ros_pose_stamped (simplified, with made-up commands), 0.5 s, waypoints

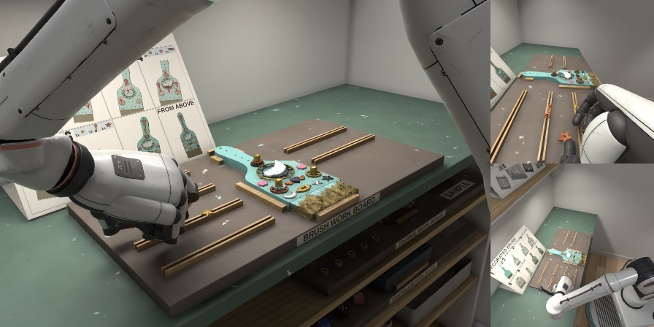R 603 -132 843, 30 -35 -89, -70 -71 5, 17, tips 24 39 155, 24 94 157, 9 61 105, -14 57 94, -30 55 84. Base. Camera 183 320 1205, 44 -80 -41, -89 -46 -4
pose: {position: {x: 0.6027, y: -0.1322, z: 0.8432}, orientation: {x: 0.902, y: -0.362, z: 0.209, w: 0.109}}
gripper: {position: 0.0172}
thumb: {thumb_x: 0.0243, thumb_y: 0.0395, thumb_z: 0.1546}
index: {index_x: 0.0240, index_y: 0.0944, index_z: 0.1569}
middle: {middle_x: 0.0088, middle_y: 0.0615, middle_z: 0.1053}
ring: {ring_x: -0.0137, ring_y: 0.0570, ring_z: 0.0938}
little: {little_x: -0.0302, little_y: 0.0554, little_z: 0.0844}
base: {forward: 0.0000, left: 0.0000, turn_left: 0.000}

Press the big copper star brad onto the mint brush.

pose: {position: {x: 0.6062, y: -0.1368, z: 0.8281}, orientation: {x: 0.902, y: -0.363, z: 0.212, w: 0.105}}
gripper: {position: 0.0169}
thumb: {thumb_x: 0.0236, thumb_y: 0.0397, thumb_z: 0.1545}
index: {index_x: 0.0240, index_y: 0.0942, index_z: 0.1567}
middle: {middle_x: 0.0087, middle_y: 0.0616, middle_z: 0.1046}
ring: {ring_x: -0.0137, ring_y: 0.0571, ring_z: 0.0934}
little: {little_x: -0.0301, little_y: 0.0556, little_z: 0.0842}
